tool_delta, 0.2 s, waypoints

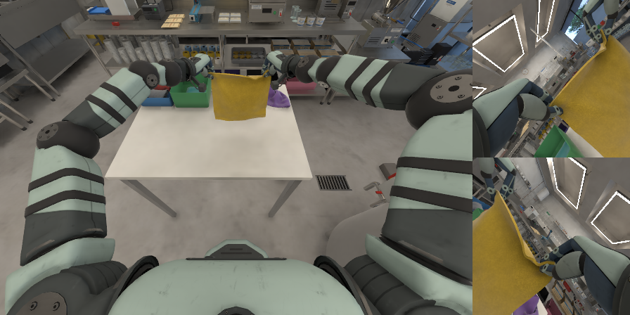R 110 320 604, -26 82 50, -38 -57 73, 0, tips 12 31 105, 20 40 105, 5 41 106, -11 38 103. L -93 328 604, 29 81 50, -37 58 -73, 0, tips 13 -31 106, 17 -43 106, 4 -40 106, -10 -39 102. Base. Head 0 56. Camera 1411, 0 83 56, 100 0 0

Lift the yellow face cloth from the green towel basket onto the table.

R500501503500500500500t502519493i496489496m499493496r500501499 L498497497499499503500t502478491i499512495m500505497r500499500 B500500500 E500502
